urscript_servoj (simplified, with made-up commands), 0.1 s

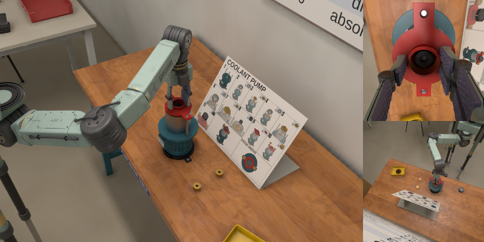R joints 51 106 -77 88 -74 103 -57, 755 -42 984, 0 0 -100, 99 13 0, 46. Torso joints 614. Base. Camera 392 -960 1809, 28 68 -68, 93 -38 0
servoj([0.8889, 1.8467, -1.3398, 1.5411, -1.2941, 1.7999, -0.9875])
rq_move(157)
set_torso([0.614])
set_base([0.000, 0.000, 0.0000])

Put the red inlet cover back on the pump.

servoj([0.8894, 1.8444, -1.3404, 1.5441, -1.2963, 1.7987, -0.9919])
rq_move(177)
set_base([0.000, 0.000, -0.0003])
